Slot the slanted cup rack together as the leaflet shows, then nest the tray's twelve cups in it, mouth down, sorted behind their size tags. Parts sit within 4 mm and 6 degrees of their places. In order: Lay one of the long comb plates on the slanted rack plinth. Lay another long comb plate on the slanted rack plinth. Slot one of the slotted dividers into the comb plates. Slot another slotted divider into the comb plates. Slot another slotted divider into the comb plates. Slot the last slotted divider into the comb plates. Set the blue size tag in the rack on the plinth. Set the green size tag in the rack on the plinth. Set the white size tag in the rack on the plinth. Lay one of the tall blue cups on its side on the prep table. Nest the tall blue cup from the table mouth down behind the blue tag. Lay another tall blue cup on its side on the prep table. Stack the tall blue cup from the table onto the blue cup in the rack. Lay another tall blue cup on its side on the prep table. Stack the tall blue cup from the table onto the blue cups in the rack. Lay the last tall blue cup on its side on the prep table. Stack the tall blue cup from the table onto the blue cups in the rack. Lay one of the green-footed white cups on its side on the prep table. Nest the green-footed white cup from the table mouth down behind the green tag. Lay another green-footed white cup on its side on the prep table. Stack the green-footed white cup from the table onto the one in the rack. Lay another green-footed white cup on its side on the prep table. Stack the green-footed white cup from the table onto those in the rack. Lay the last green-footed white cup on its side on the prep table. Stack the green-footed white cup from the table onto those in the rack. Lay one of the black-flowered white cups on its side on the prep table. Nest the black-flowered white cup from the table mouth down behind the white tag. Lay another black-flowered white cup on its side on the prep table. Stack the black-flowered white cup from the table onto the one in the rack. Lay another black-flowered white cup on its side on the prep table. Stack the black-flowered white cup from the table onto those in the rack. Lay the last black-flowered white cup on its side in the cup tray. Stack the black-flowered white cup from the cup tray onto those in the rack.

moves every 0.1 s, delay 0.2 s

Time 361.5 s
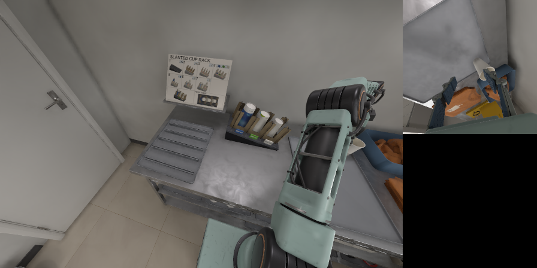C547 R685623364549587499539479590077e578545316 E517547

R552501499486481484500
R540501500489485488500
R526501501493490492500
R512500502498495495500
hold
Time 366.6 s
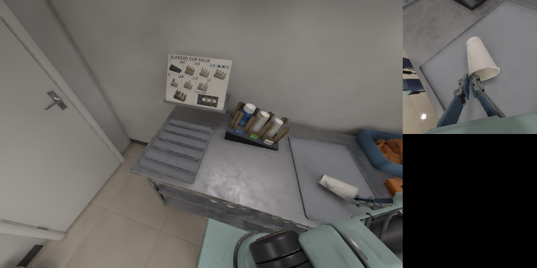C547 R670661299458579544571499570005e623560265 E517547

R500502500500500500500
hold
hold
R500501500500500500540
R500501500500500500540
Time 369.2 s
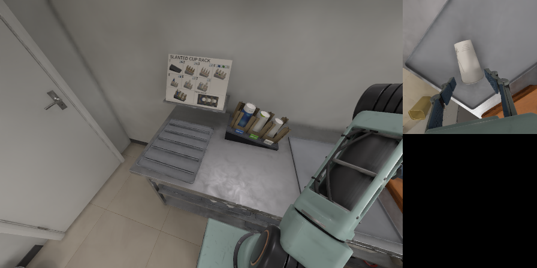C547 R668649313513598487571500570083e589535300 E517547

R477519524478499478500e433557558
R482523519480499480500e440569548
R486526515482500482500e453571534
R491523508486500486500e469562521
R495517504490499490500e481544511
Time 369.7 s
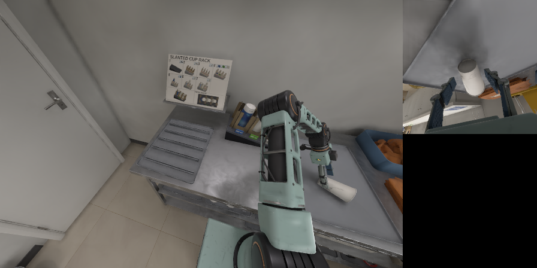C547 R656660325547575454571500571083e556558329 E517547

R497511502494499494500
R499505501498500498500
hold
hold
hold
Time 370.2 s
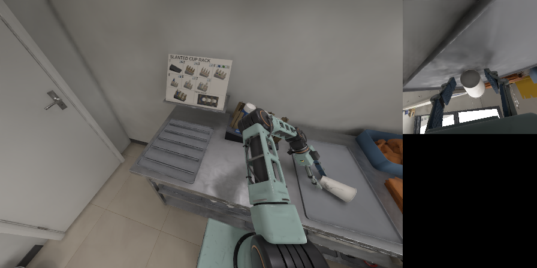C547 R654667327556562445571499571083e546578335 E517547

R500500500500500500462
hold
hold
hold
hold
hold
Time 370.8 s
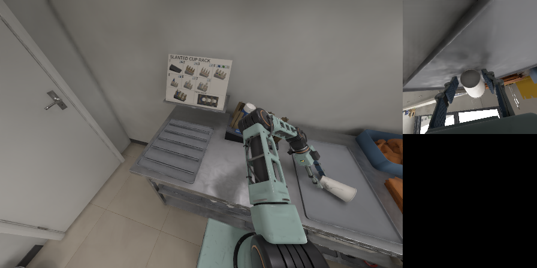C547 R654667327556562445571500571063e546578335 E517547

hold
hold
R499496501501500500500
R499489503502501501500
R496478510506504503500
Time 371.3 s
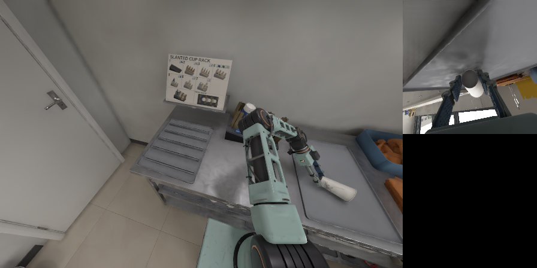C547 R654667327556562445571500571047e546578335 E517547

R492467519513508505500
R488460528519511506500
R485458533522513508500e512451483
R484458536524514509500e513454480
R485458538525514509500e514457478
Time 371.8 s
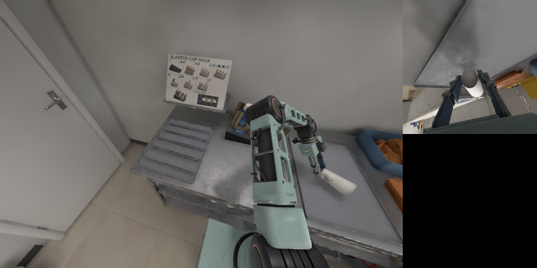C547 R651653335546575452578492562046e549561332 E517547

R484458538525514509500e514461477
R484457538525514509500e512464476
R484457538525515509500e510468476
R484457539526515510500e508471476
R484457539526514510500
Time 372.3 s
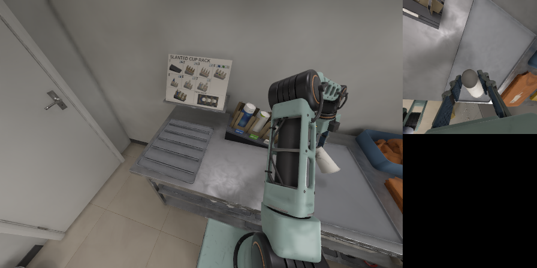C547 R642630355523596483593484534046e555539320 E517547

R484457539525514509500
R484458538525515509500
R484462538525514509500
R486470538525514509500
R485481539526514509500e495485485
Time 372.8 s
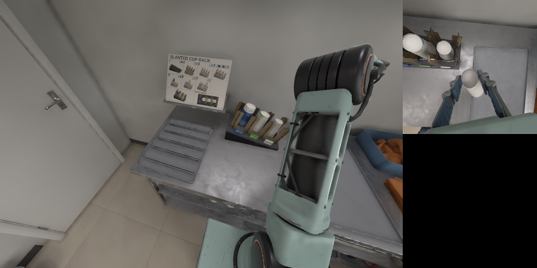C547 R633606376507597525600492501046e557524308 E517547

R485491537525514509500e495489488
R486498535523513508500
R490502527518510506500
R493505518513507504500
R496505509507504502500
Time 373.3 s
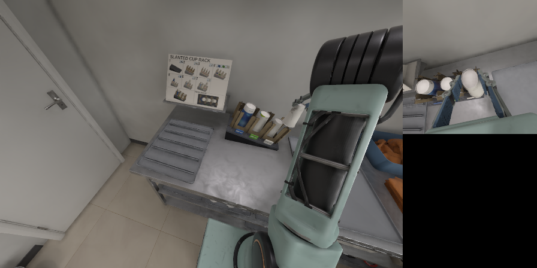C547 R625596396504577563596514477046e556517300 E517547

hold
hold
hold
hold
R500503500500500501500
R499507500500500502500
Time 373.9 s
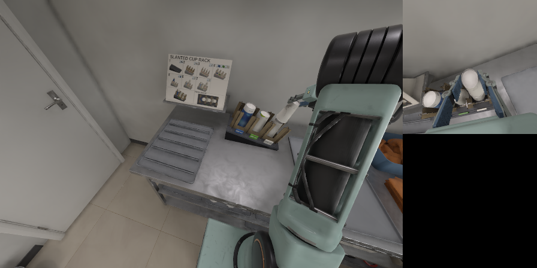C547 R623598401506569572594521472046e556516298 E517547

R498515500500500502500
R496523501500500502500
R494529502
R493532502
R494530501
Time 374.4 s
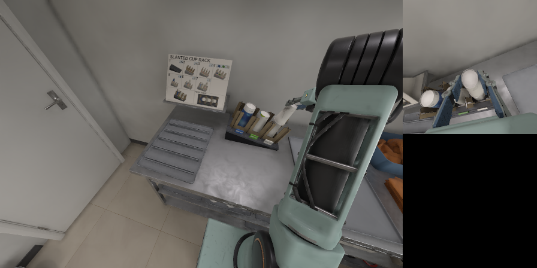C547 R622604401504569572593524472046e558518300 E517547

R495526501
R496521501e501508509
R495521501
R495522502
R495521502
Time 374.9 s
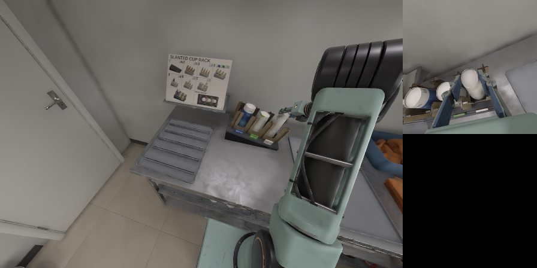C547 R619618402504569572593524472047e560522304 E517547

R496519501
R496516502
R498510501499499500493
hold
R499505501499500501500
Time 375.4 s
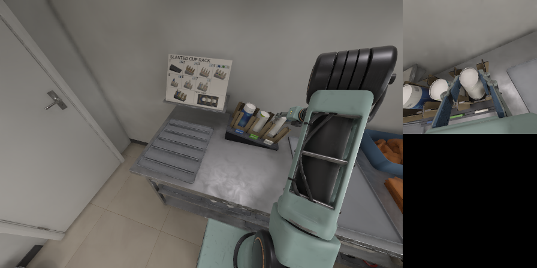C547 R618625402504569573593524472051e561524307 E517547

hold
hold
R499502501
hold
hold
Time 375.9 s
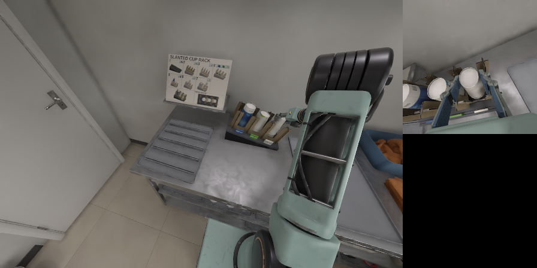C547 R618627402504569572593524472052e561525307 E517547

hold
R500500501501500500500
R500500501
R499503502501500500500
R499506502502500500500
R498511502
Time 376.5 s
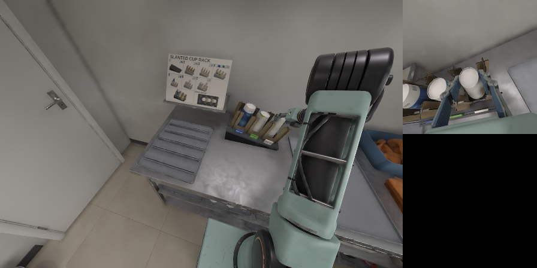C547 R617627402504569572593524472052e561525307 E517547

R497514503
R497515503
R497515503
hold
hold
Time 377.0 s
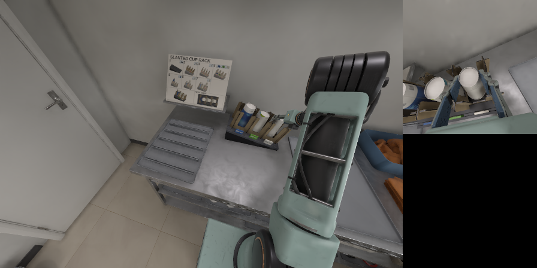C547 R617630403504567574593524472053e562526309 E517547

hold
R498507502499500501524
hold
hold
hold
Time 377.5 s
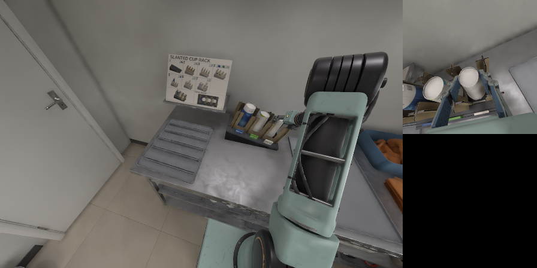C547 R616631403504568574593525472056e562527309 E517547

hold
hold
hold
hold
hold
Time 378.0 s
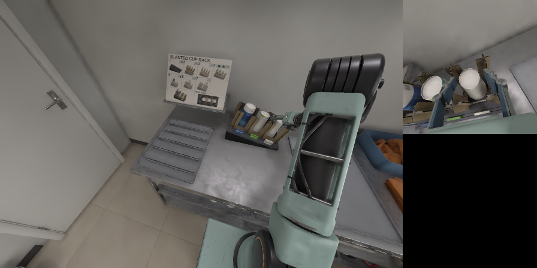C547 R616632403504568573593525472077e562527309 E517547

R501494500
R503487499
R505476498
R506467497
R506456497501500499500
R505450498
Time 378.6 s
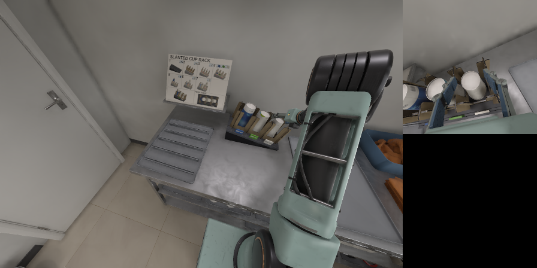C547 R617627403504568573593525472077e561525307 E517547

R503445499e487483484
R500445500e486485486
R499457500
R500473500
R501487501
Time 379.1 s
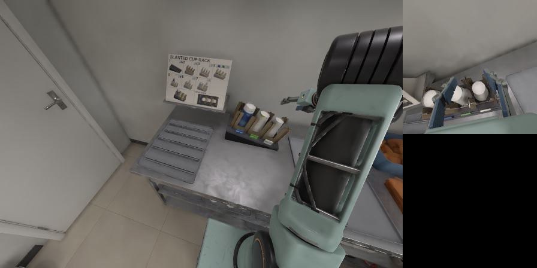C547 R619600402504567574593524472077e556516298 E517547

hold
hold
hold
hold
hold
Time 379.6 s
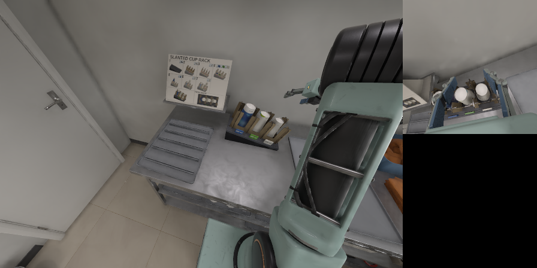C547 R619592402504567574593524472077e554514296 E517547

hold
hold
hold
hold
hold
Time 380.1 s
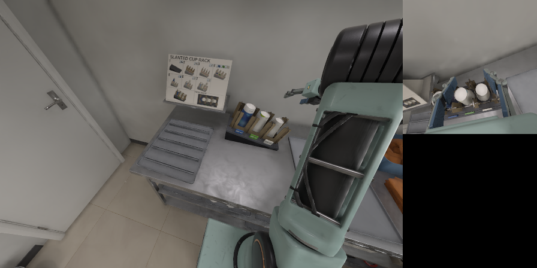C547 R619592402504567574593524472077e555514296 E517547

done
